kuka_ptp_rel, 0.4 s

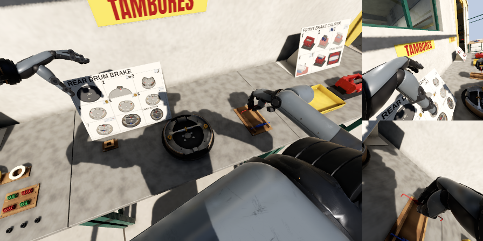R joints -42 50 27 111 61 -41 -3, 356 -598 119, 11 -3 -99, 98 -16 11, 6, tips 16 34 124, 24 57 126, 6 58 124, -13 40 59. L joints 53 48 -33 90 110 -53 -13, 638 36 369, -12 -62 -78, -60 67 -44, 96, tips 17 13 122, 29 -106 123, 6 -107 125, -18 -107 121. Torso joints 778. Camera 112 -39 684, 51 -31 -81, -52 -85 0

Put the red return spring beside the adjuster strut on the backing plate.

R: PTP_REL {A1 3.53, A2 -6.77, A3 -8.41, A4 11.24, A5 -21.36, A6 -5.01, A7 15.70}
R: GRIP(0.0)
R: SET_index({index_x -0.1, index_y -0.9, index_z -0.8})
R: SET_ring({ring_x 0.0, ring_y 1.0, ring_z -1.4})
L: PTP_REL {A1 -0.05, A2 0.08, A3 0.00, A4 0.19, A5 -0.03, A6 0.07, A7 0.09}
